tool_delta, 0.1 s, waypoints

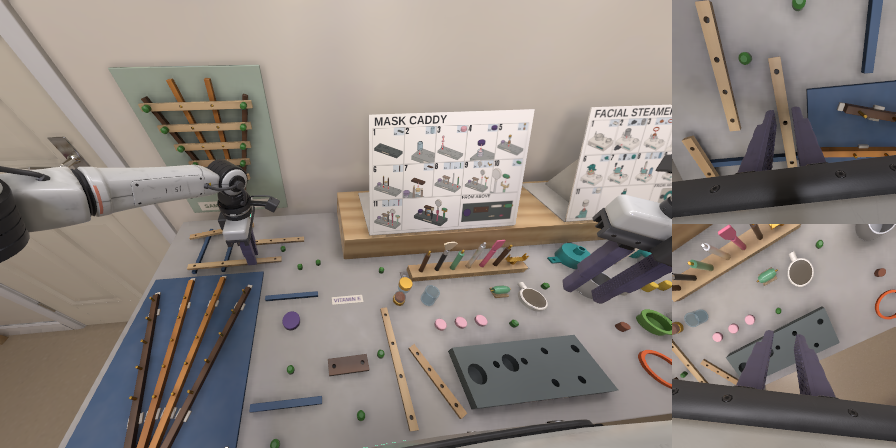R 430 350 194, 0 100 1, 86 0 -51, 30. L -237 513 385, -6 100 -2, 15 -1 -99, 23. Base. Head -7 45. Camera 548, 0 71 71, 100 0 0

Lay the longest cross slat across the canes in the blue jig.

R500499499501499500500 L500499515500500500500 B500500500
